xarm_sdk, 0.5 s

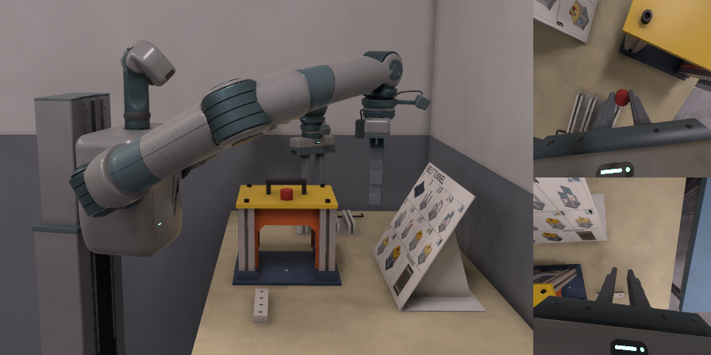R 647 -168 278, 0 0 -100, 2 -100 0, 24. L 433 372 158, 2 -1 -100, -74 -67 -1, 31. Base. Camera 720 -1487 580, -22 96 -20, 97 22 0
right.set_servo_cartesian([646.7, -167.8, 277.9, -179.8, 0.2, 1.0])
right.set_gripper_position(162)
left.set_servo_cartesian([433.5, 372.3, 158.5, -179.6, -1.2, -47.6])
left.set_gripper_position(203)
base.move(0.0, 0.0, 0.0)

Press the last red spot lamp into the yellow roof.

right.set_servo_cartesian([646.7, -167.9, 278.0, -179.7, 0.1, 1.0])
left.set_servo_cartesian([410.5, 255.6, 259.6, -180.0, -4.7, -47.8])
left.set_gripper_position(136)
